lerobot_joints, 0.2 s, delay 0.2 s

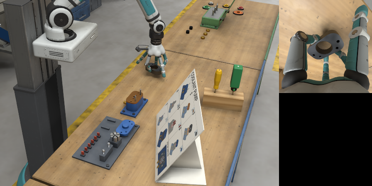R joints -34 42 109 0 29 -27, 471 278 44, 0 0 -100, 49 87 0, 58, tips 0 -38 146, 101 -33 139, 20 31 146, -20 31 146, -100 -32 140. Torso joints 809. Base. Camera 853 -1444 1020, -22 81 -55, 96 28 3
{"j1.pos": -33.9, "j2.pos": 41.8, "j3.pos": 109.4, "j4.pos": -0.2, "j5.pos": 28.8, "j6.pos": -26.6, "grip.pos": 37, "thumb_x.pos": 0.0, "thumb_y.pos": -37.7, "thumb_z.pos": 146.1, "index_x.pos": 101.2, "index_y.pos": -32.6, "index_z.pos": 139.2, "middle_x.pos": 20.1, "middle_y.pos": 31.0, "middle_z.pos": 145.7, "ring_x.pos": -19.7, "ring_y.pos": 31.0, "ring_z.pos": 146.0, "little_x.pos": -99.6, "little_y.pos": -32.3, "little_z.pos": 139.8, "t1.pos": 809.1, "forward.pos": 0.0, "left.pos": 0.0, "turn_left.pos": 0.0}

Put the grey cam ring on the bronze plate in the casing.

{"j1.pos": -27.3, "j2.pos": 31.0, "j3.pos": 117.7, "j4.pos": -0.1, "j5.pos": 31.3, "j6.pos": -17.3, "grip.pos": 28, "thumb_x.pos": 0.0, "thumb_y.pos": -9.2, "thumb_z.pos": 132.6, "index_x.pos": 100.4, "index_y.pos": -32.1, "index_z.pos": 139.8, "middle_x.pos": 11.1, "middle_y.pos": 9.0, "middle_z.pos": 136.7, "ring_x.pos": -10.7, "ring_y.pos": 8.0, "ring_z.pos": 136.0, "little_x.pos": -93.0, "little_y.pos": -30.1, "little_z.pos": 144.1, "t1.pos": 809.3, "forward.pos": 0.0, "left.pos": -0.1, "turn_left.pos": 0.0}
